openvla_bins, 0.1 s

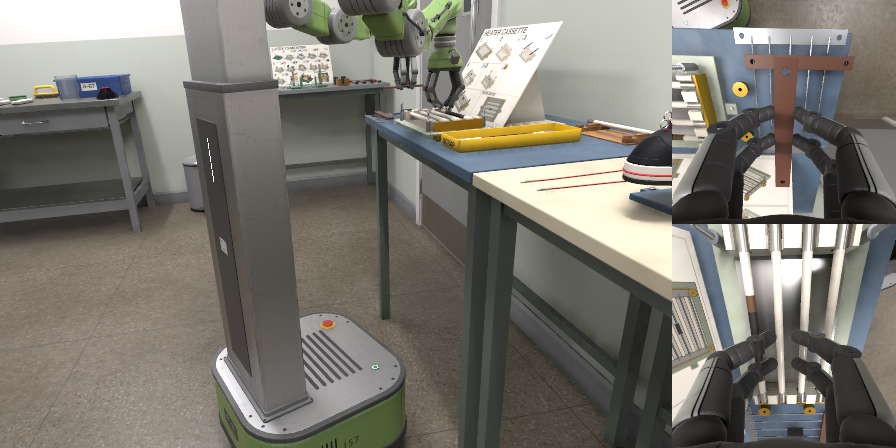R 308 -347 1356, 6 93 35, -98 11 -14, 15, tips 18 -15 146, 18 16 146, -18 16 146, -18 -16 147. L 232 -466 1585, 6 93 35, -17 -34 93, 16, tips 18 16 146, 18 -16 146, -18 -16 146, -18 16 146. Base. Camera 1055, -6 -94 -35

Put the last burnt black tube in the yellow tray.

136 127 128 128 128 128 33 128 128 128 128 128 128 128 128 128 128 128 128 128 128 128 128 128 128 3 128 128 128 128 128 128 128 128 128 128 128 128 128 128 128
